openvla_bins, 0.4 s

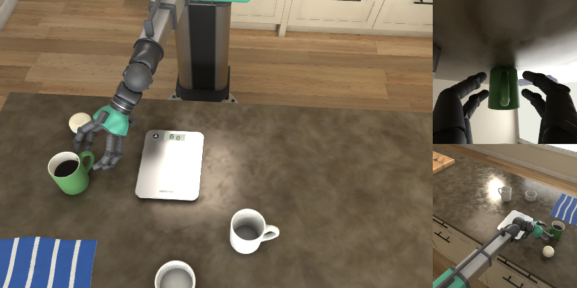R -332 34 988, -53 83 15, 76 55 -35, 62, tips 18 -39 147, 18 39 147, -18 39 147, -18 -39 147. Camera 893, 1 -56 -83

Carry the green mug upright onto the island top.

145 111 138 126 127 128 125 128 128 128 128 128 128 128 128 128 128 128 128
